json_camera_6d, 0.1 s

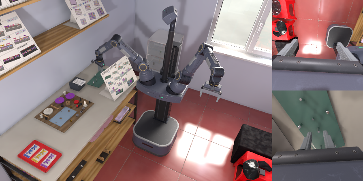R -382 -214 2337, -5 77 64, -71 -48 52, 32. L 531 50 1589, -4 77 64, -89 -32 33, 110. Base. Camera 1441, 4 -77 -64
{"right": {"position": [-0.382, -0.214, 2.337], "rotation": [-0.702, 0.431, -0.567, -0.711, -0.476, 0.518], "gripper": 0.032}, "left": {"position": [0.531, 0.050, 1.589], "rotation": [-0.460, 0.555, -0.692, -0.887, -0.323, 0.331], "gripper": 0.110}, "base": [0.000, 0.000, 0.000]}

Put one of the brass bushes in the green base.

{"right": {"position": [-0.390, -0.218, 2.311], "rotation": [-0.876, 0.278, -0.393, -0.479, -0.580, 0.658], "gripper": 0.032}, "left": {"position": [0.531, 0.050, 1.589], "rotation": [-0.460, 0.555, -0.693, -0.887, -0.322, 0.331], "gripper": 0.110}, "base": [0.000, 0.000, 0.000]}
